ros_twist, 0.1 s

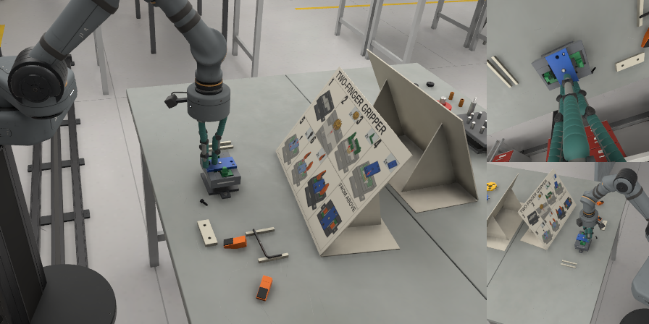R 527 -41 78, 1 0 -100, 61 -79 0, 16. Base. Camera 571 -1046 777, 4 82 -57, 100 -1 6

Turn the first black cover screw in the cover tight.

twist: {linear: {x: 0.000, y: 0.000, z: 0.000}, angular: {x: 0.02, y: 0.00, z: 2.07}}
gripper: {position: 0.016}
cmd_vel: {linear: {x: 0.000, y: 0.000}, angular: {z: 0.00}}
